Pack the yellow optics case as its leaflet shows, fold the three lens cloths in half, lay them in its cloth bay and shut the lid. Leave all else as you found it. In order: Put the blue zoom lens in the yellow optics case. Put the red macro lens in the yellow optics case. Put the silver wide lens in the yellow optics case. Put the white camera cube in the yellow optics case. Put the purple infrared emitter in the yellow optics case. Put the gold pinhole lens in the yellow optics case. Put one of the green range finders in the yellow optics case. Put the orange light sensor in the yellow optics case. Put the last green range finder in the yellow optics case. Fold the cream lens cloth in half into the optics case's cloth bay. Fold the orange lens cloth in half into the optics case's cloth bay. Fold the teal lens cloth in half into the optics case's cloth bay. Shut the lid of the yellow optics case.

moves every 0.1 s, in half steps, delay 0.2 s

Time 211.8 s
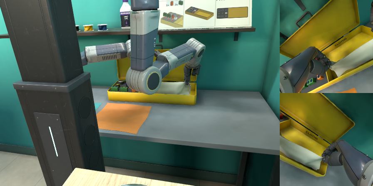C524 R556598493496599511525490596000t516538626i524551626m509550627r490543556l478542551e501561406 L506598505508599508476510403000t516459622i525453625m506457623r490457556l478458551e417556461

R504516519 L503516521
R504516519502500499500 L502516520502500499500
R504516519 L504516519
R502514520502500499500 L504516519502500499500
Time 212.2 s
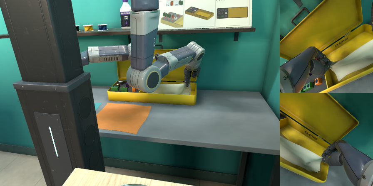C524 R557602498497599512524489596000t516538626i524551626m509550627r490543556l478542551e501561411 L507602510508599509476511403000t516459622i525453625m506457623r490457556l478458551e418555464

R502514520 L504514519
R504514519503500498500 L504516519502500499500
R504516519 L504516519
R505516520 L504514519503500498500
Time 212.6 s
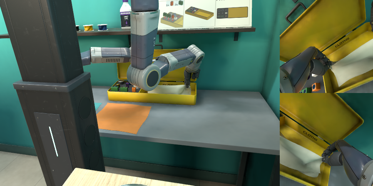C524 R559606502497599513524488596000t516538626i524551626m509550627r490543556l478542551e501561416 L508605515509599510476512404000t516459622i525453625m506457623r490457556l478458551e420554466

R504516519 L504516519
R504516519502500499500e498496529 L502518520
R502516520e498496529 L502516520
R502514520502500499500e500496525 L504514519502500499500
